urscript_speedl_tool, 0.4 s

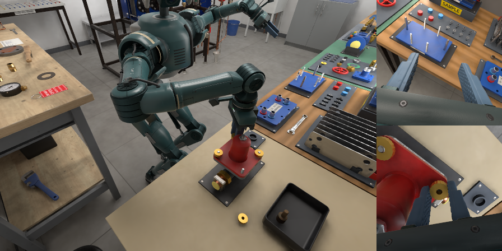R 162 449 452, 1 100 1, -11 -1 99, 25. L 458 308 1065, 76 55 -35, -42 1 -91, 60. Base. Camera 1354, 1 67 74, 100 -1 0

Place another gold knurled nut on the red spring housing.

speedl(in_tool([-0.001, 0.001, 0.010, 0.01, -0.01, 1.78]), a=5) # right
rq_move(255) # right
speedl(in_tool([0.000, 0.000, 0.000, 0.00, 0.00, 0.00]), a=5) # left
rq_move(115) # left
set_base([0.000, 0.000, 0.000])
